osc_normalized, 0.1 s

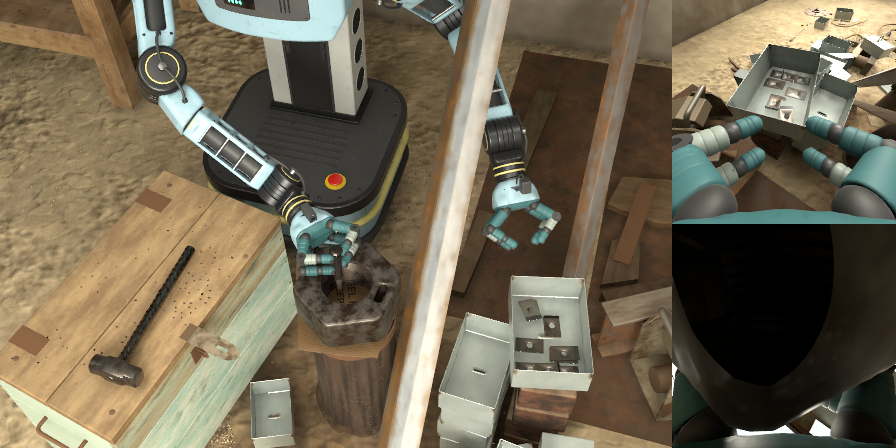R 503 278 464, 64 77 -4, -77 64 0, 11, tips 19 -14 108, 19 14 108, -19 14 109, -19 -14 109. L 316 572 380, 72 40 -56, 49 -87 1, 37, tips 19 27 111, 19 -27 111, -19 -27 111, -19 27 111. Camera 1283 630 1647, -57 -26 -78, -32 94 -8

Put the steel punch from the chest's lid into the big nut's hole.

[0.000, 0.000, 0.000, 0.000, 0.000, 0.000, 0.73, 0.000, -0.011, 0.001, 0.000, 0.017, 0.001, 0.000, 0.017, 0.002, 0.000, -0.012, 0.001, 0.000, 0.000, 0.000, 0.000, 0.000, 0.000, 0.34, 0.000, 0.000, 0.000, 0.000, 0.000, 0.000, 0.000, 0.000, 0.000, 0.000, 0.000, 0.000]
